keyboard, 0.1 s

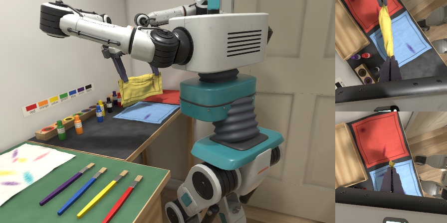R -72 223 1193, 18 97 17, 64 1 -77, 3. L -212 223 1075, 22 96 20, 64 1 -77, 2. Base. Camera 397, -2 34 94, 100 5 0

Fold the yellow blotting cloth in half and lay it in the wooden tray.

R> a1 r3 w14 q1 x3 L> d1 r4 w11 q2 x2
